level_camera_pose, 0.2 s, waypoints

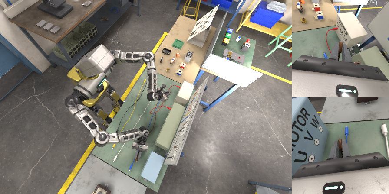R -4 1110 32, -20 56 -80, -97 0 24, 12. L 237 988 513, 70 56 45, 53 0 -85, 12. Base. Camera 1154, 5 90 43, 100 -5 0
R499777258480556420403500524012 L559747378570556545553500415012 B500500500

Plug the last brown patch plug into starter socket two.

R499776259494556418400500508001 L555744371575556535542500409000
